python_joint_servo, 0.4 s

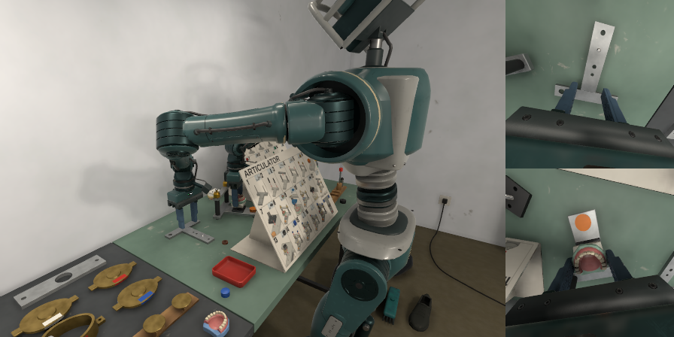R joints 81 9 -108 78 -95 71 -132, 462 1 58, 0 -1 -100, -39 92 -1, 58. L joints 85 32 -115 77 -88 62 -136, 517 205 42, -1 0 -100, 3 100 0, 45. Torso joints 490. Base. Camera -141 768 510, 54 -78 -32, -82 -57 -1
right.servo_j([1.415, 0.151, -1.877, 1.359, -1.658, 1.231, -2.296])
right.gripper.move(0.058)
left.servo_j([1.481, 0.565, -2.011, 1.353, -1.535, 1.084, -2.374])
left.gripper.move(0.045)
torso.move(0.490)
base.move(0.000, 0.000, 0.000)

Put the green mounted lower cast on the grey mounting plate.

right.servo_j([1.388, 0.139, -1.889, 1.330, -1.673, 1.209, -2.308])
right.gripper.move(0.048)
left.servo_j([1.480, 0.564, -2.011, 1.351, -1.535, 1.084, -2.375])
